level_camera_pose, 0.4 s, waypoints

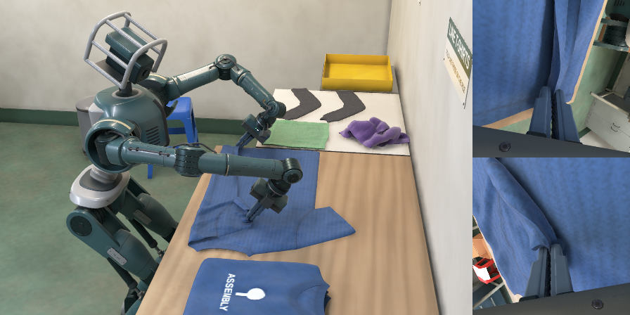R 24 1004 1558, -57 81 11, 80 59 -14, 3. L -8 1001 2062, -66 74 11, -73 -67 14, 4. Base. Camera 1836, -1 46 89, 100 2 0
R506751640443581511580559486003 L498750766434574511427433514004 B500500500

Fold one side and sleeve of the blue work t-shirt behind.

R506751639442581511579559486001 L498750766434574511427433514000
